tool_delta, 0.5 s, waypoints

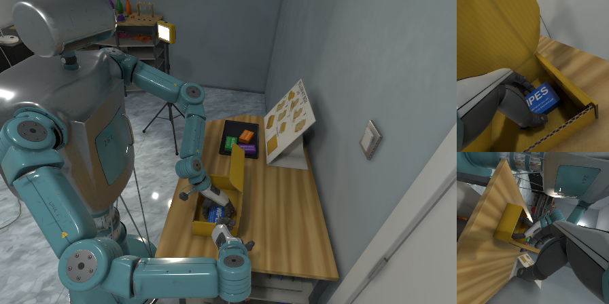R 92 642 450, 58 56 59, -72 1 70, 60, tips 15 9 124, 21 84 125, 4 84 125. L 29 796 628, -1 100 -9, -100 0 7, 53, tips 15 -13 125, 21 -81 125, 4 -81 125. Base. Camera 818, 6 62 78, 100 -9 0

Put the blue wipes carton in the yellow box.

R500500500500500500501t500500500i500500500m500500500 L476501409500500500515t500507500i500493500m500493500 B500500500
